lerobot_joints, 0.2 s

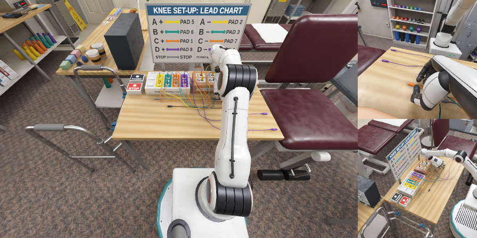R joints 5 48 63 -73 137 140, 596 -179 24, -5 -45 -89, -99 12 0, 2, tips 25 50 154, 25 84 157, 9 62 105, -14 57 94, -30 56 85. Torso joints 329. Base. Head 0 54. Camera 15 156 625, 58 0 -81, 0 -100 0
{"j1.pos": 5.2, "j2.pos": 48.3, "j3.pos": 63.5, "j4.pos": -72.9, "j5.pos": 137.3, "j6.pos": 139.9, "grip.pos": 2, "thumb_x.pos": 24.8, "thumb_y.pos": 49.7, "thumb_z.pos": 154.1, "index_x.pos": 25.2, "index_y.pos": 84.4, "index_z.pos": 157.0, "middle_x.pos": 9.2, "middle_y.pos": 61.8, "middle_z.pos": 105.1, "ring_x.pos": -14.1, "ring_y.pos": 57.3, "ring_z.pos": 94.2, "little_x.pos": -30.0, "little_y.pos": 55.8, "little_z.pos": 84.8, "t1.pos": 328.6, "forward.pos": 0.0, "left.pos": 0.0, "turn_left.pos": 0.0, "pan.pos": 0.1, "tilt.pos": 54.5}

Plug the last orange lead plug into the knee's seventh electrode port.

{"j1.pos": 6.7, "j2.pos": 48.6, "j3.pos": 65.6, "j4.pos": -70.1, "j5.pos": 132.8, "j6.pos": 143.0, "grip.pos": 1, "thumb_x.pos": 24.8, "thumb_y.pos": 49.7, "thumb_z.pos": 154.1, "index_x.pos": 25.1, "index_y.pos": 84.3, "index_z.pos": 156.9, "middle_x.pos": 8.3, "middle_y.pos": 61.5, "middle_z.pos": 106.0, "ring_x.pos": -14.2, "ring_y.pos": 57.1, "ring_z.pos": 94.2, "little_x.pos": -30.3, "little_y.pos": 55.9, "little_z.pos": 84.4, "t1.pos": 328.6, "forward.pos": 0.0, "left.pos": 0.0, "turn_left.pos": 0.0, "pan.pos": 0.0, "tilt.pos": 54.5}
